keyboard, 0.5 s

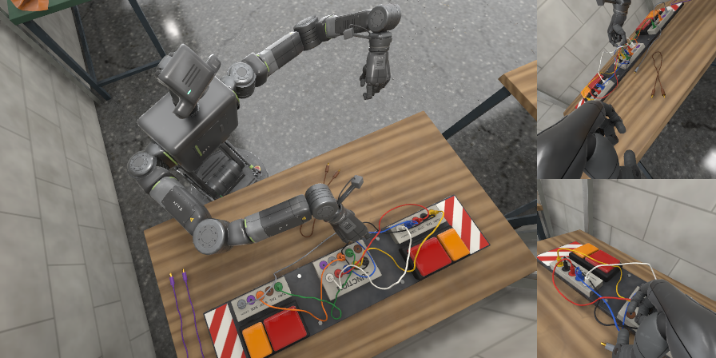R 246 788 111, 31 92 24, 61 0 -79, 15, tips 17 26 107, 17 68 108, 6 43 74, -10 40 66, -22 39 59. L 311 740 566, 0 100 0, -7 0 100, 15, tips 17 -25 106, 17 -68 108, 6 -43 75, -10 -40 66, -21 -39 60. Base. Camera 1781, -3 95 31, 100 4 0

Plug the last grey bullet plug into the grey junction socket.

R> f56
